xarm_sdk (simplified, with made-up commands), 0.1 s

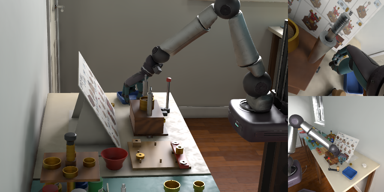R 554 -128 47, 0 0 -100, 100 0 0, 11, tips 15 33 124, 24 59 126, 6 59 125, -10 43 56, -22 41 51. Base. Camera 776 1777 801, -13 -93 -35, -99 12 4
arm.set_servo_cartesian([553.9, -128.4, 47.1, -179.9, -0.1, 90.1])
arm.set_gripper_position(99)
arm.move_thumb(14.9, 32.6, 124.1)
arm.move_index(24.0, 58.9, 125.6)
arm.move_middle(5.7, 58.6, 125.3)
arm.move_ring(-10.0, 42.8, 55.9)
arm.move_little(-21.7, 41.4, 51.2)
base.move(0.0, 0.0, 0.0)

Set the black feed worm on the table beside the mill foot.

arm.set_servo_cartesian([553.7, -128.2, 38.5, -180.0, -0.1, 90.1])
arm.set_gripper_position(0)
arm.move_thumb(14.9, 40.7, 122.1)
arm.move_index(23.0, 54.7, 124.5)
arm.move_middle(5.7, 53.5, 123.3)
arm.move_ring(-10.1, 43.1, 55.6)
arm.move_little(-21.0, 40.6, 52.1)
base.move(-0.1, 0.1, 0.0)
